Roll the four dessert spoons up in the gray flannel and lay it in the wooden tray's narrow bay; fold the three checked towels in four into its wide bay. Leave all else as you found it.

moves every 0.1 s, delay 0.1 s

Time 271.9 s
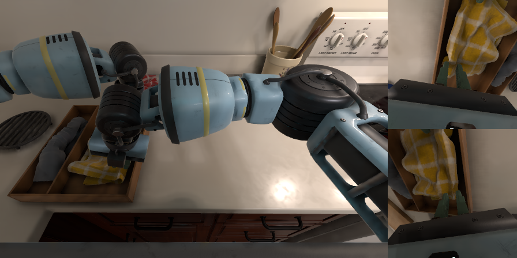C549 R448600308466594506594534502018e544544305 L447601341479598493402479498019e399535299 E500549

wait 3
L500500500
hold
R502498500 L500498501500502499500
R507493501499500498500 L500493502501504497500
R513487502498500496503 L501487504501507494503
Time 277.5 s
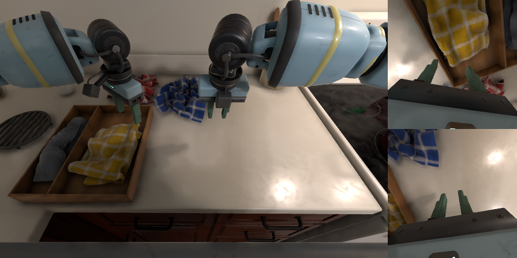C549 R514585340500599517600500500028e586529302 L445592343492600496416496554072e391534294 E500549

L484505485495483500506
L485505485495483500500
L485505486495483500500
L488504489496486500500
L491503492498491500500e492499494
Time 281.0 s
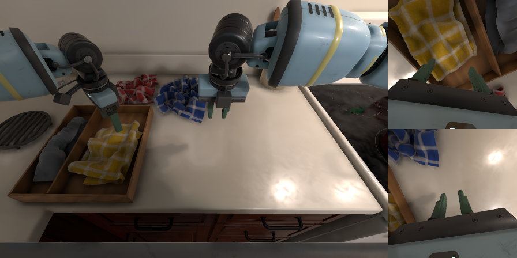C549 R514585340500599517600500500028e586529302 L431597341497600497434501575081e380537287 E500549

L489500481500518499500
L489500481500518499503
L489500482500517499500
L489500482500518499500
L489500481501518499500
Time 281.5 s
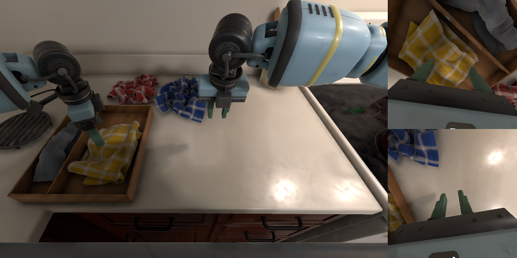C549 R514585340500599517600500500028e586529302 L425597331498600498464501593084e371538278 E500549

L489500481501518499500e486498482
L489500482500518499500
L490501483500517499500
L492508486500513499500
L494515490500509500500
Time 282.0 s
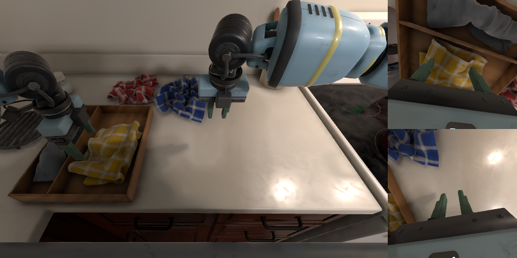C549 R514585340500599517600500500028e586529302 L419598322500600500493500600084e365539270 E500549

L497524495500505500500
L499529499
L500526500
L501518500
L500509500
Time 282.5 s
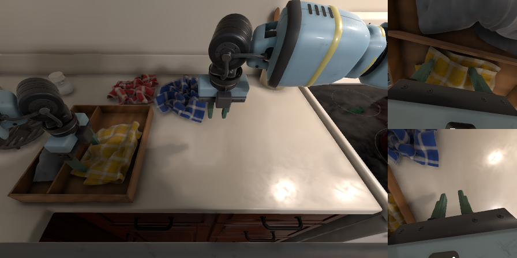C549 R514585340500599517600500500028e586529302 L418611320500600500500500600084e364543267 E500549

L500502500
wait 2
L500501500
L500502500
L500503500
L500503500
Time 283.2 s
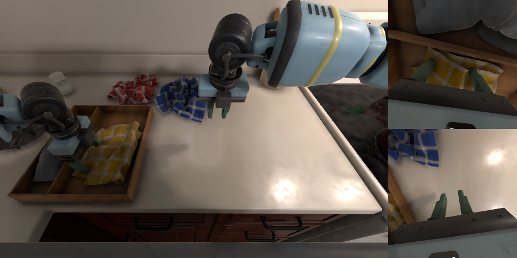C549 R514585340500599517600500500028e586529302 L418612320500600500500500600084e364544268 E500549

L500504499500500500506
L500504498
L499503497500500500510
L499503496
L500503496500500500507
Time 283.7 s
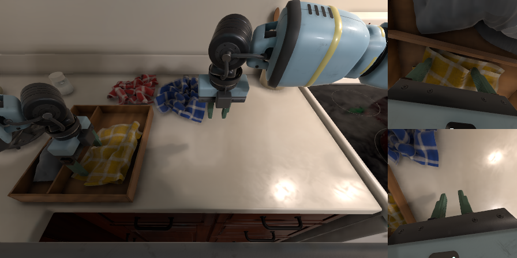C549 R514585340500599517600500500028e586529302 L418612320500600501500499600095e363545267 E500549

L500503496
hold
L499503498
hold
hold
L499496498
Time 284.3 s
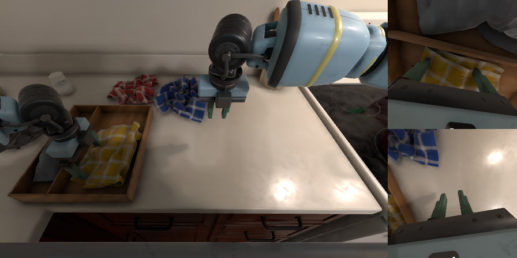C549 R514585340500599517600500500028e586529302 L418612319501600501500499600102e363545267 E500549

L500488498500500501497
L501477499500500501500
L503472501499500500497
L510477505
L518485509500500501500
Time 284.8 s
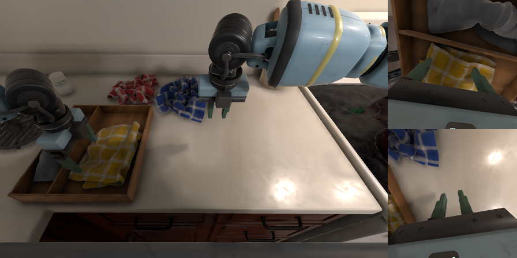C549 R514585340500599517600500500028e586529302 L420602319500600500499500600096e363542266 E500549

L524493512
L529496516500500500494e520494526
L530498516
L530498516500500500496
L530499515
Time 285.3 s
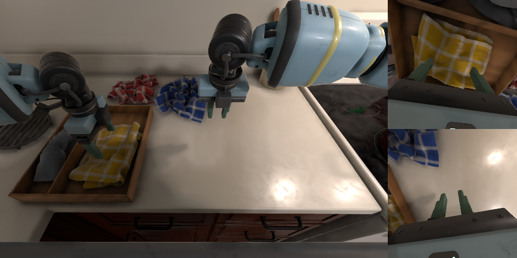C549 R514585340500599517600500500028e586529302 L436599327499600499500501600086e375539282 E500549

L529498515
L523498512
L516499509
L508500505
L502500501
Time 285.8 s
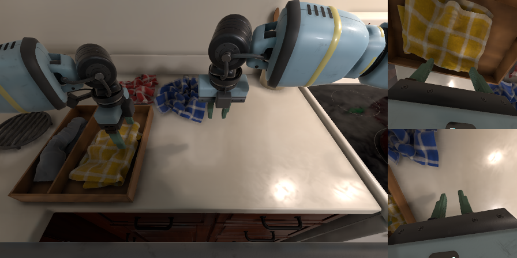C549 R514585340500599517600500500028e586529302 L446598333499600499500501600086e384539289 E500549

hold
hold
L497504500
L494508500
L491512500
